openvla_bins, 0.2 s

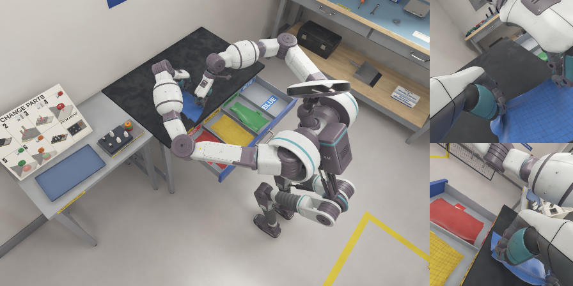R -71 -230 1645, -7 54 84, -66 61 -44, 0, tips 19 51 153, 30 61 154, 5 61 154. L -192 -325 1696, -5 53 85, -66 62 -43, 0, tips 25 -57 152, 30 -75 152, 6 -61 155. Base. Camera 2158, 7 -54 -84

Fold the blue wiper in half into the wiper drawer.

130 124 123 128 128 128 0 128 128 128 128 128 128 128 128 128 129 124 122 128 128 128 0 128 128 128 128 128 128 128 128 128 128 128 128
